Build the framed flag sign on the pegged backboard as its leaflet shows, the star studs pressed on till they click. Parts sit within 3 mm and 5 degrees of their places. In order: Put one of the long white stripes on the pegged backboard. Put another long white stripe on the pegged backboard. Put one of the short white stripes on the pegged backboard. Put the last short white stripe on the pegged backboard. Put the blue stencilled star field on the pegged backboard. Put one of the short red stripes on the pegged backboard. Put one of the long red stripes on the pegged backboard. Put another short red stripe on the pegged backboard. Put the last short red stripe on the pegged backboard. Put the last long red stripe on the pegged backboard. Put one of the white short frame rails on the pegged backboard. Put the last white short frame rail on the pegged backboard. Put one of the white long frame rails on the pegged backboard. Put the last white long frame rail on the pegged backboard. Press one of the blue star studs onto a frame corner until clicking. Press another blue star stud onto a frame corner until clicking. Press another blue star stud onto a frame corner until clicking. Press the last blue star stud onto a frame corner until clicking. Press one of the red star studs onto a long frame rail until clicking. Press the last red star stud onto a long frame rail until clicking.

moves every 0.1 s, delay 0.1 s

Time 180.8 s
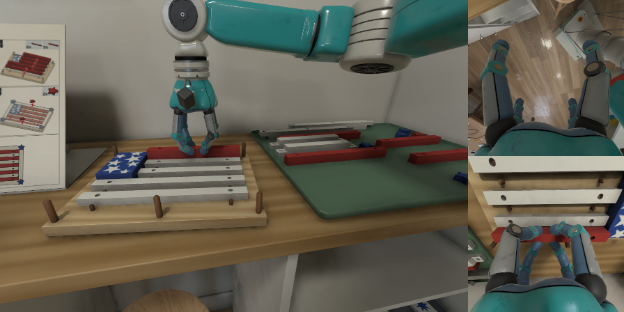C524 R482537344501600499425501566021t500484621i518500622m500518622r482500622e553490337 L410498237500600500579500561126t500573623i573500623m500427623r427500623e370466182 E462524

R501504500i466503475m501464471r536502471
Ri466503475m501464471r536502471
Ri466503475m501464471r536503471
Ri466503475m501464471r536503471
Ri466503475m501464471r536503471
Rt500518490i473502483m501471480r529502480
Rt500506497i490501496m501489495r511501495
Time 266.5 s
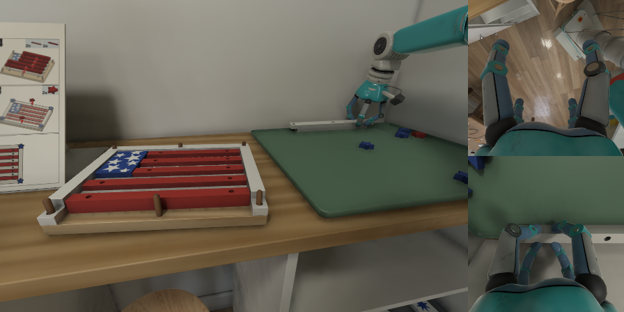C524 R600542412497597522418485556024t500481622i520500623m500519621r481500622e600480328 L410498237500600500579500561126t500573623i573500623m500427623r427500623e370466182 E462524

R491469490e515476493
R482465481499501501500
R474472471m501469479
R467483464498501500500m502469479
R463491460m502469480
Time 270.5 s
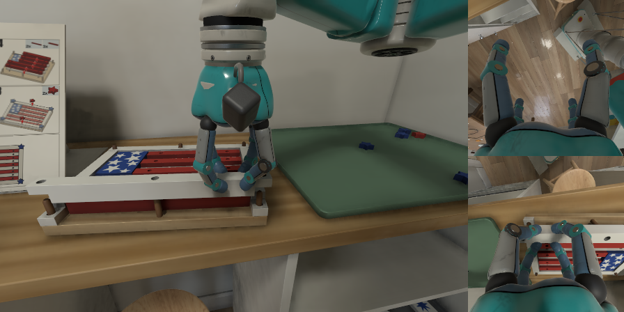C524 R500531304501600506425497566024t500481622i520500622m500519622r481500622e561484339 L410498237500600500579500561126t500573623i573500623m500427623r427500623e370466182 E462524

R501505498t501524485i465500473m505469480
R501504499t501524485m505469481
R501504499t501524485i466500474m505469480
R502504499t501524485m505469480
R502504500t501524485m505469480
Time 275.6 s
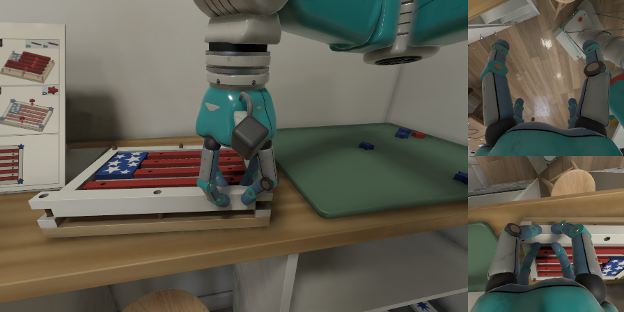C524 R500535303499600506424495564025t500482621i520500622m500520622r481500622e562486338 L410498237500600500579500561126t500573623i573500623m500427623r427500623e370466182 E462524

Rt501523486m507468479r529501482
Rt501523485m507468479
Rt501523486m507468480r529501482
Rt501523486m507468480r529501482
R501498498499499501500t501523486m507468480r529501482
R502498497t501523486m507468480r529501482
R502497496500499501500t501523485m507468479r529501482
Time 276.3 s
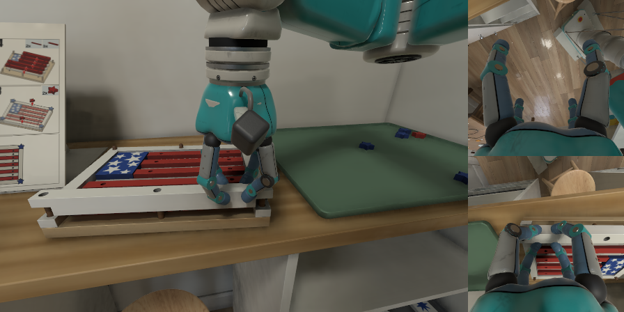C524 R500534303499600506423495564025t500482621i520500622m500520622r481500622e562486338 L410498237500600500579500561126t500573623i573500623m500427623r427500623e370466182 E462524

Rt501523485i465501472m507468479r529501482
Rt501523485m507468479r529501482
R501499497t501523485i465501471m507468479r529501482
R501502497t501523485i465501472m507468479r529501482
R501504497t501523486i466501473m507468480r529501483
R501498499500500500500t501523486i466501473m507468480r529501483
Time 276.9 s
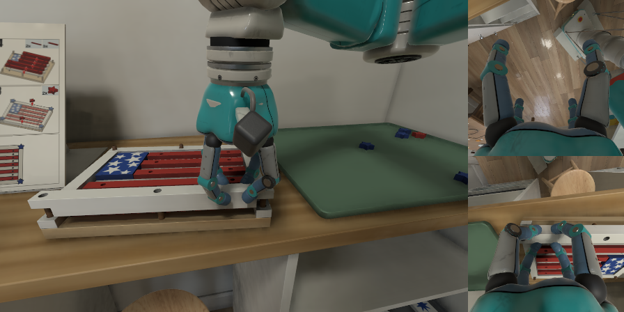C524 R500534303499600507423494564025t500482621i519500622m500520622r481500622e562486338 L410498237500600500579500561126t500573623i573500623m500427623r427500623e370466182 E462524

R501496498500499500500t501523486i466501473m507468480r529501483
Rt501523486i466501472m507468479r529501482
Rt501523486i465501472m508468479r529501482
Rt501523486i465501471m508468479r529501482
Rt501523485i465501472m508468479r528501482
R501498497t501523486i466501473m508469480r528501483
R501497496498498500500t501523486i466501473m508469480r528501483
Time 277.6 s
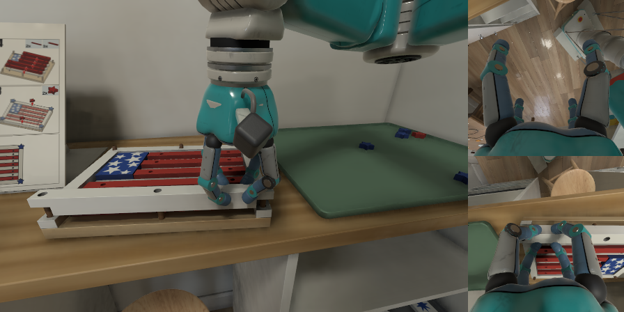C524 R500534303499600507423494564025t500482621i519500622m500520622r481500622e562486338 L410498237500600500579500561126t500573623i573500623m500427623r427500623e370466182 E462524

R500496496t501523486i465501472m508469480r528501483
R500496497498498501500t501523486i464501470m508468480r528501483
Rt501523486i464501469m508468479r528501483
R500500498t501522486i465501471m508468479r528501483
R500503498t501522486i467501473m508468479r527501483
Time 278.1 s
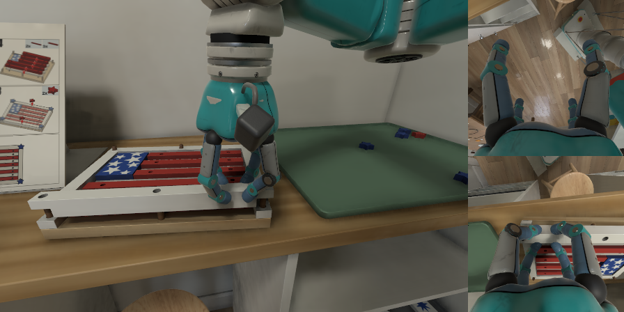C524 R500534302498600505423496563025t500482621i519500622m500520622r481500622e562486338 L410498237500600500579500561126t500573623i573500623m500427623r427500623e370466182 E462524

R500504498500499500500t501522486i467501474m508468479r527501483
R501505497t502522487i467501474m508468479r527502484
R501505497t502522487i467501474m508468479r527502484
R501504498t502522487i467501474m508468479r527502484
R500503498t502522487i467501474m508468479r527502484
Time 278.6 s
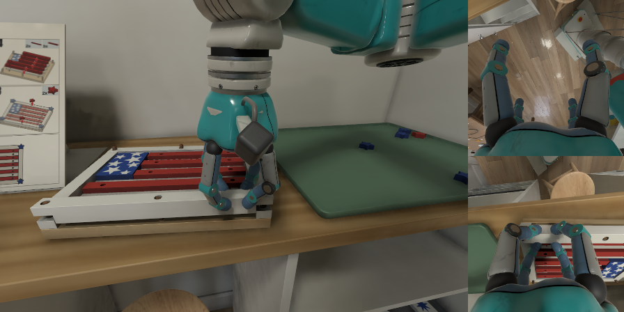C524 R500536303498600505423495563025t500482621i519500622m500520622r480500622e562487338 L410498237500600500579500561126t500573623i573500623m500427623r427500623e370466182 E462524

Rt502522487i467501475m508468480r527502484
Rt502522487i467501475m508469480r527502484
Rt502522487i468502475m508469480r527502484
R500498499500500500500t502521487i468502475m508469480r526502484
Rt502521487i468502475m508469480r526502485
R500499499t502521487i468502475m508469480r526502485
Rt502521487i468502475m508469479r526502484
Rt501520488i469502477m507469480r525502486
Rt501510495i483501491m503484493r513501494
Rt500499500i500500501m500500501r500500501
Rt500498500i502500500m500501500r499500500
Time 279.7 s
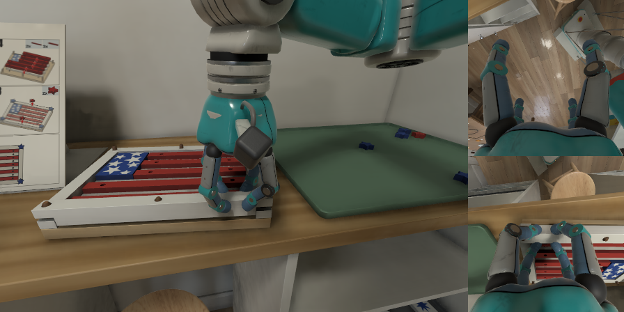C524 R500537303499600505423496563025t500482621i519500622m500520622r480500622e562488338 L410498237500600500579500561126t500573623i573500623m500427623r427500623e370466182 E462524

Rt500498500i503500500m500503500r498500500
Rt500498499i503500499r497500499
Rm500502500r498500500
Rm500502500r498500500
hold
R501494499
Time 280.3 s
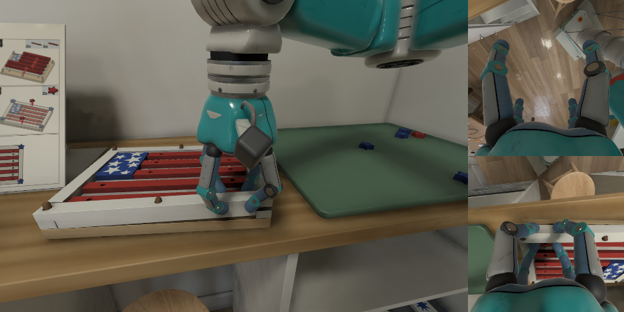C524 R500537303499600505423496563034t500477621i523500622m500524623r476500622e562488338 L410498237500600500579500561126t500573623i573500623m500427623r427500623e370466182 E462524

R502487499499500500500t500501500
R509483504499502500500
R520485513500504499500t500496502i502500501r499500501
R533490521500507499500t500504502i494500501m500492500r507500501
R541495527500509499500t500508502i491500501m500489500r510500501
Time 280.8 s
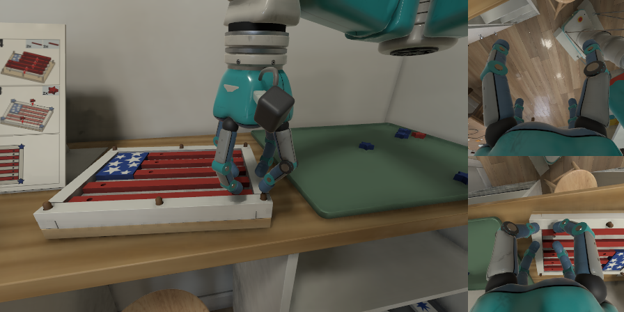C524 R506531306500600505425497566035t500476622i524500622m500525623r476500623e568483338 L410498237500600500579500561126t500573623i573500623m500427623r427500623e370466182 E462524

R544498529501511498500t500511500i489500500m500489500r512500500
R544499529501512498500t500504499i494500498m500494498r507500498
R544500530500514498500t500515492i478500488m500478488r523500487
R545500530501515497500t500503499i497500499m500497499r504500498
R545500530501515497500t500513494i483500491m500483491r517500490
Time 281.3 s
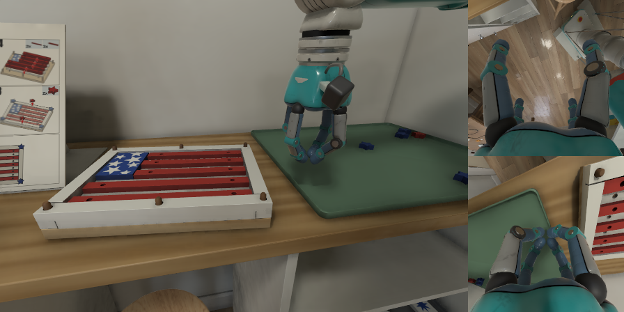C524 R530531322504600504443499582004t500491620i507500619m500508619r494500619e597471329 L410498237500600500579500561126t500573623i573500623m500427623r427500623e370466182 E462524

R544500530501516497500t500511493i484500490m500483489r516500489
R545501530502517497500t500496502i505500503m500504503r495500503
R545501529502517497500t500497502i503500502m500502502r497500502
R544500529502517497500t500497503i505500504m500504503r494500504
R544500530503517497500t500503499i495500498m500494497r504500498
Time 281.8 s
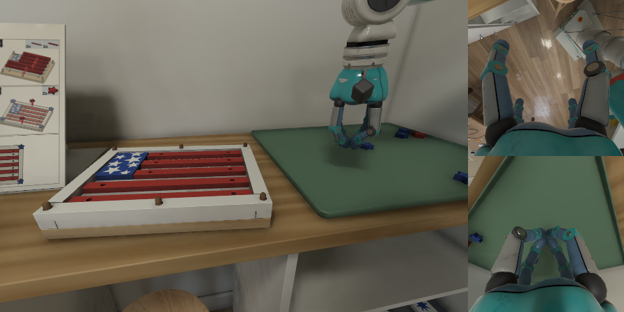C524 R555532338511599504471499596007t500489622i509500621m500510622r492500621e613456315 L410498237500600500579500561126t500573623i573500623m500427623r427500623e370466182 E462524

R545500530503517497500t500499501i503500502m500502501r497500502
R545500529503518497500t500507497i490500495m500490495r510500495
R544500529504518497500t500499501i502500501m500502501r498500501
R544501530504517497500t500504498i493500497m500493497r506500497
R545501530504517497500t500497501i504500502m500504502r496500502
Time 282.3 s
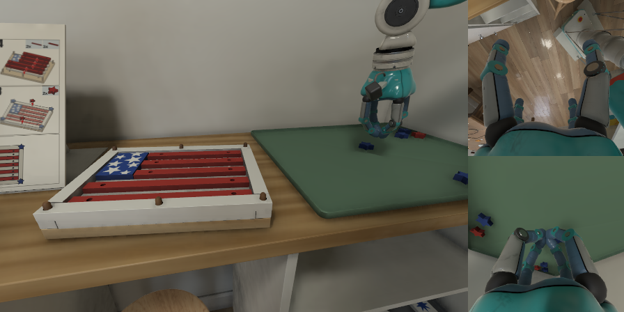C524 R579533355518598505504494600004t500491622i508500621m500508621r492500621e617448308 L410498237500600500579500561126t500573623i573500623m500427623r427500623e370466182 E462524

R545500529504516497500t500498501m500503502
R544500528504515498500
R544500529504515498500
R545501529504514497500
R544501529504513497500
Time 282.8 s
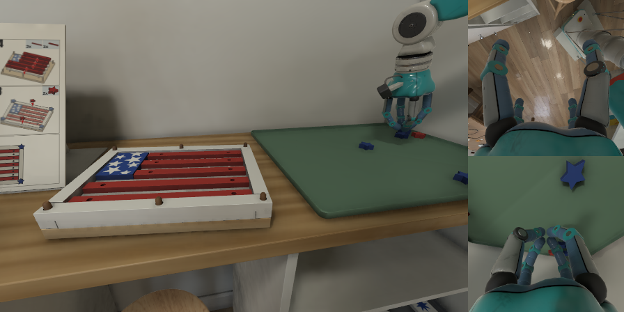C524 R604534371524597505533487594009t500489623i511500623m500511623r489500623e617449308 L410498237500600500579500561126t500573623i573500623m500427623r427500623e370466182 E462524

R543500529504512498500
R543500528504511498500
R539500525503509498500
R533500521502507498500
R523499515502504499500
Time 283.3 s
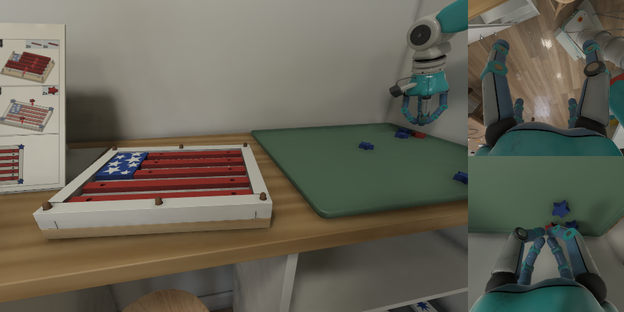C524 R626535386529596505550481584009t500489623i511500623m500511623r489500623e615459314 L410498237500600500579500561126t500573623i573500623m500427623r427500623e370466182 E462524

R514499509502502499500
R508499504501501499500
hold
hold
R500500500
R501504501500501500500
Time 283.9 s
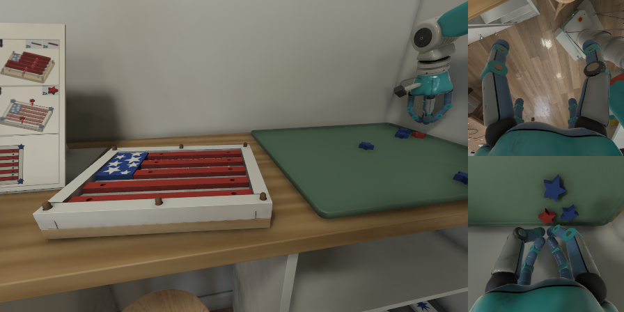C524 R632535390530595506553479582009t500489623i511500623m500511623r489500623e614464317 L410498237500600500579500561126t500573623i573500623m500427623r427500623e370466182 E462524

R501509503501501500500
R501512502e497505504
R501513500e497505505
R500510500
R501506499
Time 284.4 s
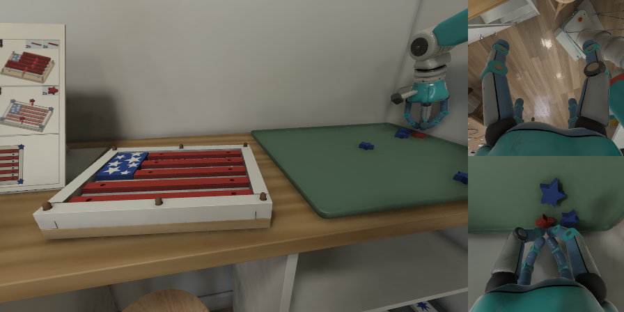C524 R632541391530595506553478582009t500489623i511500623m500511623r489500623e612468319 L410498237500600500579500561126t500573623i573500623m500427623r427500623e370466182 E462524

R501503499
R500501498
R498501494
R496501489
R495500486t500498501
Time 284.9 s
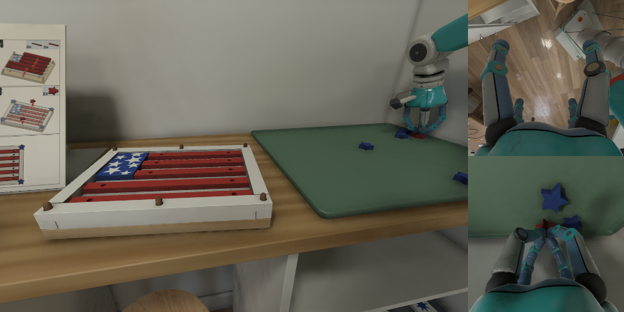C524 R632542390530595506553478582007t500490622i511500623m500511623r489500623e613467318 L410498237500600500579500561126t500573623i573500623m500427623r427500623e370466182 E462524

R496500485i501500501
R496500486t500497502
R496500486
R495500486t500496502
R495500486i502500501
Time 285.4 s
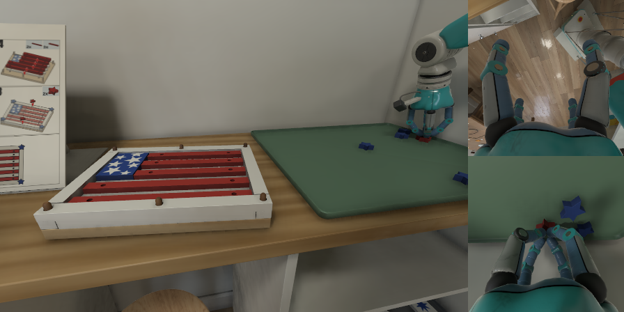C524 R629542382530595506553478582007t500491623i510500623m500511623r489500623e617459313 L410498237500600500579500561126t500573623i573500623m500427623r427500623e370466182 E462524

R495501486
R496501486t500495502
R496501486
R496501487
R497501491t500495502
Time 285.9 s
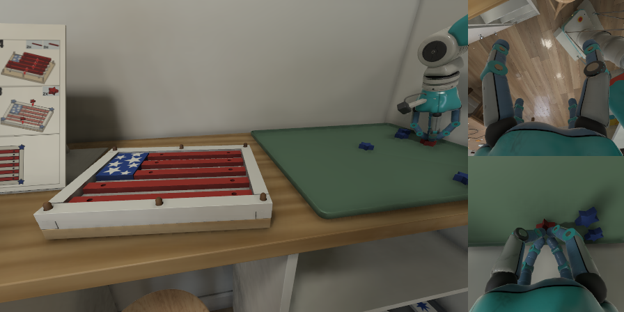C524 R627542375530595506553478582007t500490622i510500623m500511623r489500623e618454310 L410498237500600500579500561126t500573623i573500623m500427623r427500623e370466182 E462524

Rt500494502i502500501
Rt500494503
Ri503500501
hold
hold
R501492500
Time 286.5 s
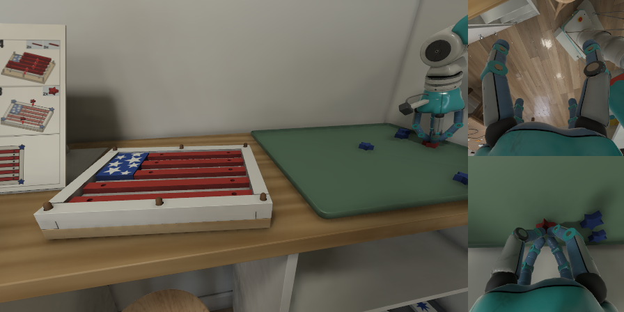C524 R626542373530595506554478582008t500490623i511500623m500511623r489500623e618452309 L410498237500600500579500561126t500573623i573500623m500427623r427500623e370466182 E462524

R501483503t500494503
R502480515t500499500i499500500
R503484528t500503498
R504491540t500504498
R504496545500501499500
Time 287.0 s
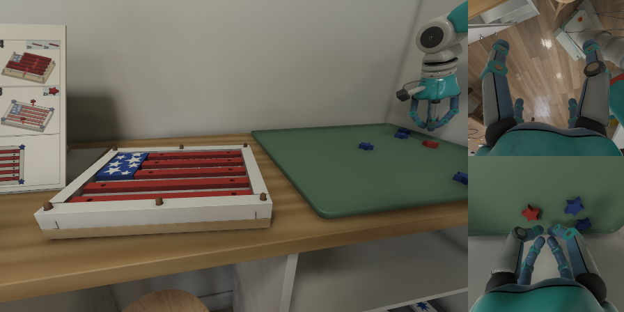C524 R627535384530595506553478582011t500487624i512500624m500511623r489500623e616458313 L410498237500600500579500561126t500573623i573500623m500427623r427500623e370466182 E462524

R504498539
R503499531
R503499521500500500500t500501500
R502499512
hold
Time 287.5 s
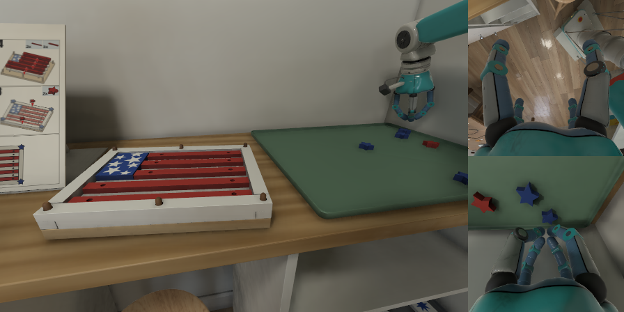C524 R628535399530595505554479581009t500489623i512500624m500511623r489500623e605472324 L410498237500600500579500561126t500573623i573500623m500427623r427500623e370466182 E462524

R501499501
hold
hold
R500504500500499499500
R500510500
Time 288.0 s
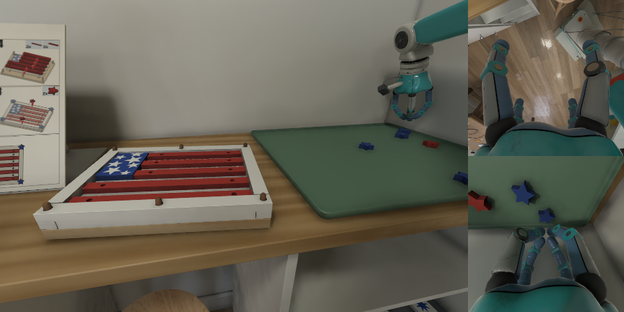C524 R628535400530595505554478581009t500489623i512500624m500511623r489500623e603474326 L410498237500600500579500561126t500573623i573500623m500427623r427500623e370466182 E462524

R500513501
R501513500
R501509500
R500506499
R500503500
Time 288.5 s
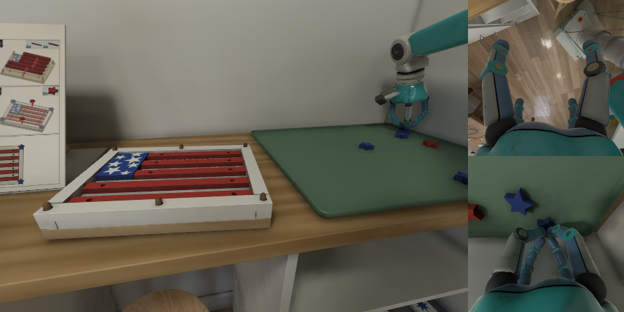C524 R628542400531595505553478582008t500489623i512500624m500511623r489500623e601478327 L410498237500600500579500561126t500573623i573500623m500427623r427500623e370466182 E462524

R499501500
R494501500t500499500
R489501501
R486501502
R485501502t500498501i501500500
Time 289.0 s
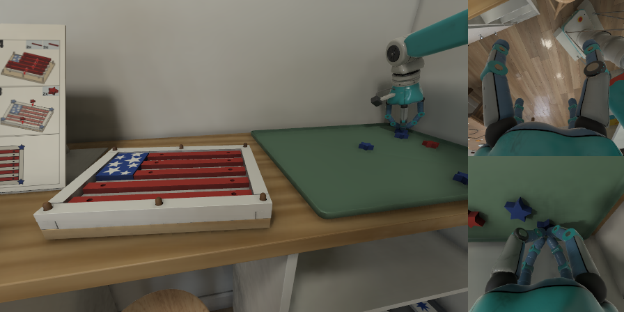C524 R625542401531595506553478582008t500490622i510500623m500511623r489500623e601477327 L410498237500600500579500561126t500573623i573500623m500427623r427500623e370466182 E462524

R485500501
R485500501t500497501
R485500501
R485500502
R485500502t500496502
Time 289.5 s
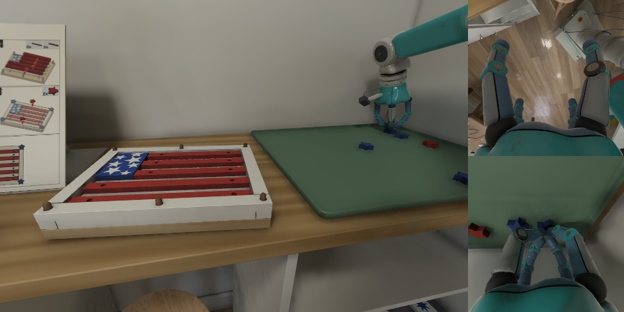C524 R617542402531595506553478582008t500490622i510500623m500511623r489500623e600477328 L410498237500600500579500561126t500573623i573500623m500427623r427500623e370466182 E462524

R486500501
R486501501
R486501501
R490501501t500496502
hold
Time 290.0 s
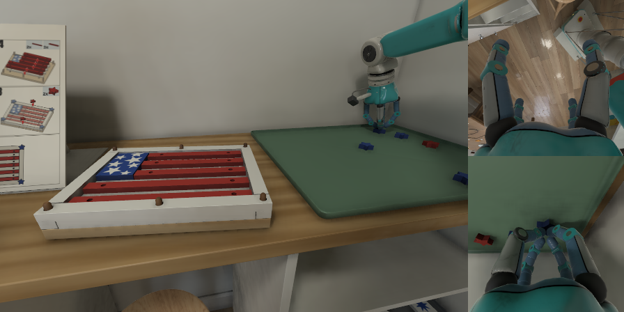C524 R610542403531595506553478582008t500490622i511500623m500511623r489500623e599477329 L410498237500600500579500561126t500573623i573500623m500427623r427500623e370466182 E462524

hold
hold
R501492499500500501500t500495503
R501483499499500503500e502487498
R499477496498500510500t500499500e505486496
R496477492497500517500t500499498i504500500m500504500r496500500
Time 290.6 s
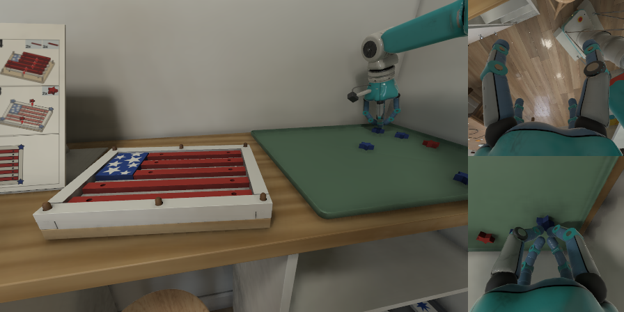C524 R610539403529595505553479582012t500485625i511500623m500511623r489500623e599475328 L410498237500600500579500561126t500573623i573500623m500427623r427500623e370466182 E462524

R495483489497500518500t500491498i513500500m500513500r487500500
R495489489498500515500t500486499i516500500m500516500r484500500
R494492491498500511500
R496494493499500507500t500494500
R498496496
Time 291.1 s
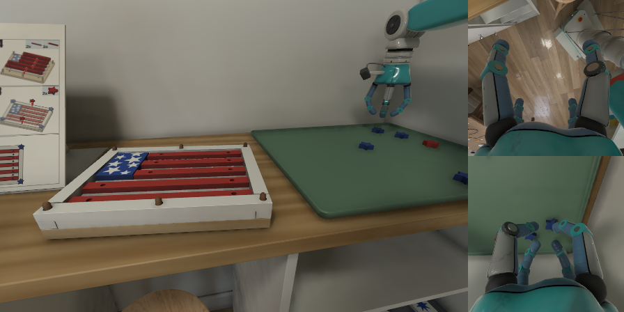C524 R606531398502600501556498582037t500474623i524500623m500524623r476500623e604471325 L410498237500600500579500561126t500573623i573500623m500427623r427500623e370466182 E462524

hold
hold
hold
Rt500498501i504500501m500503501r496500501
Rt500487503i518500503m500513503r482500504
Rt500473504i546500499m500529504r454500499
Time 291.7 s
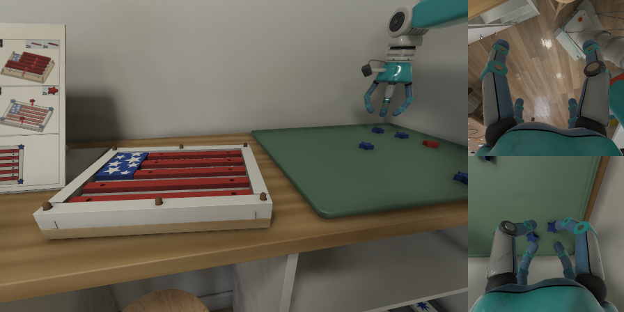C524 R606531397500600500557500582044t500471624i529500623m500529624r471500623e605470324 L410498237500600500579500561126t500573623i573500623m500427623r427500623e370466182 E462524

Rt500462500i554500492m500539500r446500492
Rt500470498i546500487m500534497r454500487
Rt500480496i527500488r474500488
Ri513500492m500509497
Ri510500492r494500495
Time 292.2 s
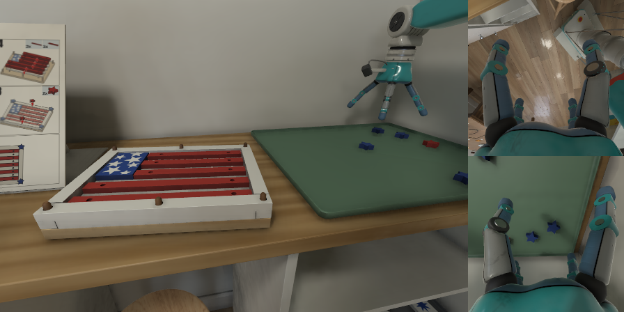C524 R606531397500600500557500582126t500429624i590500614m500572624r412500615e605470324 L410498237500600500579500561126t500573623i573500623m500427623r427500623e370466182 E462524

hold
R498500497500497500500t500509500m500492500r491500493
R492501492500493500500t500512500m500489500
R487501486500486500500t500511499m500489499
R483502481500479500500t500508499m500491499
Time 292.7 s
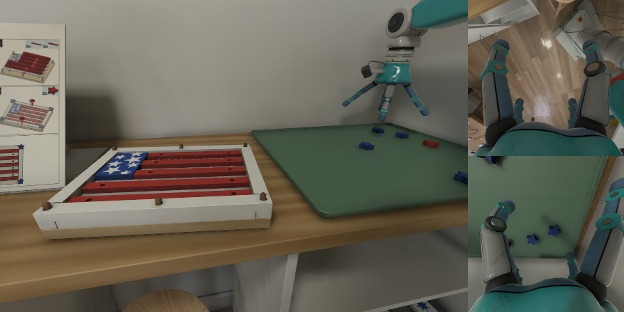C524 R603531395500600500550500587113t500437624i596500608m500563624r406500611e607469323 L410498237500600500579500561126t500573623i573500623m500427623r427500623e370466182 E462524

R481503479500475500500t500506499m500490499
R481503480499472500500t500505500m500488500
R481502481499471500500t500505500m500488500
R482502481500471500500t500506500m500488500
R482503480500472500500t500508500m500488500
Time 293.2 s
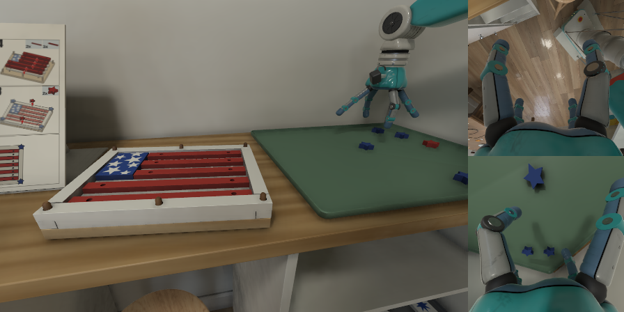C524 R593533384500600500502500600088t500446623i597500608m500548623r405500610e613463317 L410498237500600500579500561126t500573623i573500623m500427623r427500623e370466182 E462524

R482503480500472500500t500508500m500488500
R482503482500475500500t500508500m500488500
R483502483500480500500t500507500m500488500
R486502485500485500500t500510500m500488500
R491501489500491500500t500512500m500488500
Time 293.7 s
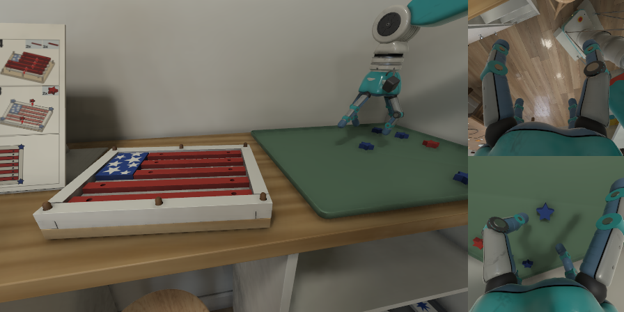C524 R583535374500600500458500591060t500458623i597500608m500531623r405500610e615458314 L410498237500600500579500561126t500573623i573500623m500427623r427500623e370466182 E462524

R495500494500496500500t500512500m500495500
R498499498t500512500m500495500
Rt500512500m500497500
Rt500508497i498500502m500485494r500500499
Rt500502500i500500501m500498500r499500499
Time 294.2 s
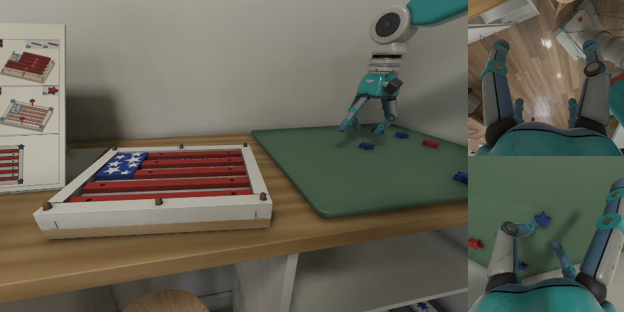C524 R581536372500600500452500588029t500478623i596500608m500520623r405500610e615457313 L410498237500600500579500561126t500573623i573500623m500427623r427500623e370466182 E462524

Rt500506498i499500501m500491497r499500499
R500499499500499500500t500515494i497500503m500483491r501500500
Rt500501500i500500499m500501500r498500498
Rt500496503i502500498m500509504r497500497
Rm500514506r498500498
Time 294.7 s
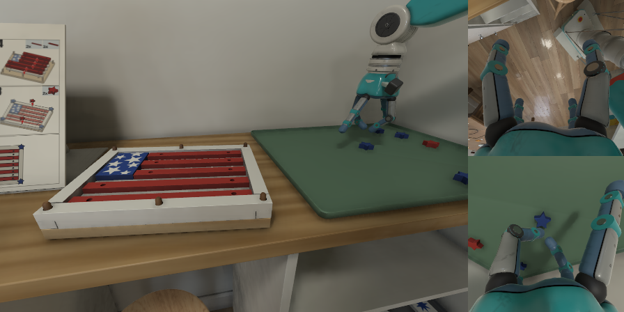C524 R581536372500600500452500587010t500485620i594500611m500509618r408500612e615457313 L410498237500600500579500561126t500573623i573500623m500427623r427500623e370466182 E462524

Rr498500498
Rt500499500
R501500498r498500498
R500503494
R500509492
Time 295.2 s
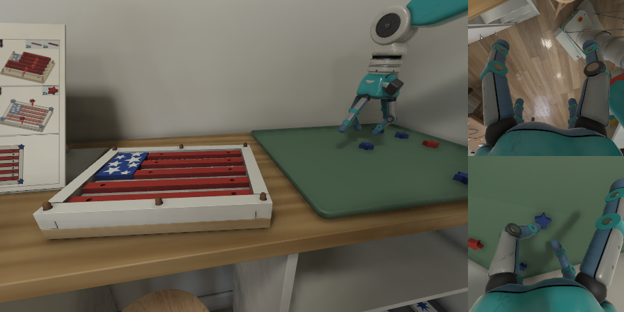C524 R581537371500600500452500587027t500480623i596500608m500520623r410500613e615457313 L410498237500600500579500561126t500573623i573500623m500427623r427500623e370466182 E462524

R500514492500501500500r496500497
R500516494
R500514497
R500511499r497500497
R500507500r497500497
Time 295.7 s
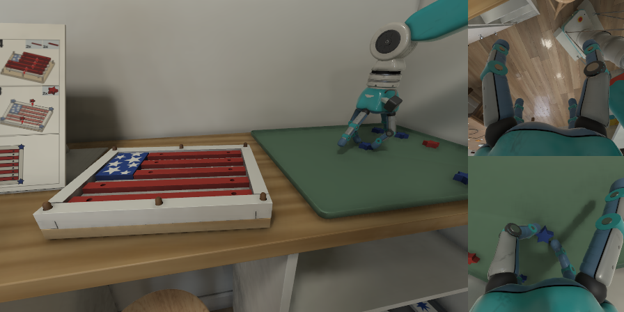C524 R581544368500600500452500588028t500479623i596500608m500520623r407500611e616458313 L410498237500600500579500561126t500573623i573500623m500427623r427500623e370466182 E462524

R501503500r497500497
Rr498500498
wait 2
R501498500r498500498
R501496500500499500500t500499501m500501500r496500496
R500496500
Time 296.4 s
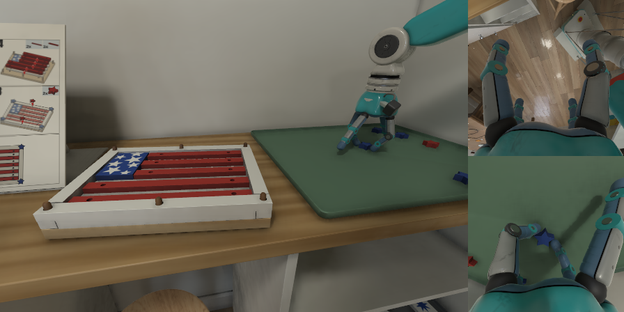C524 R581545369500600500452500588028t500479623i596500608m500520623r409500613e616459313 L410498237500600500579500561126t500573623i573500623m500427623r427500623e370466182 E462524

hold
R500498499
Rt500505499m500496500
Rt500506499m500490500
Rt500506500m500493500
Rt500504500m500495500
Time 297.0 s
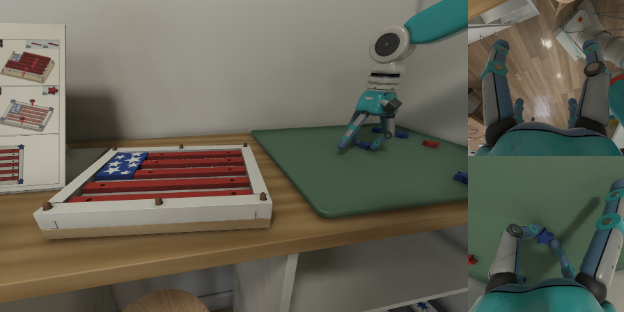C524 R581545368500600500451500587020t500483623i596500608m500516623r408500612e616459313 L410498237500600500579500561126t500573623i573500623m500427623r427500623e370466182 E462524

Rt500504500m500496500
Rt500505497i499500501m500491495
Rt500515490i495500504m500476484r498500499
Rt500522484m500467473r501500501
Rt500521486i495500504m500471478r504500503
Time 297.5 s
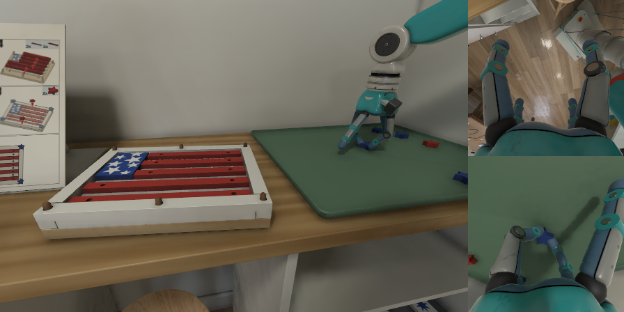C524 R581545368500600500452500587012t500486622i594500610m500512622r407500612e616459313 L410498237500600500579500561126t500573623i573500623m500427623r427500623e370466182 E462524

Rt500523484i495500504m500468474r506500504
Rt500525482i495500504m500466471r506500504
Rt500525481i494500504m500465469r506500504
Ri494500504r506500504
R500497500i494500504r506500503
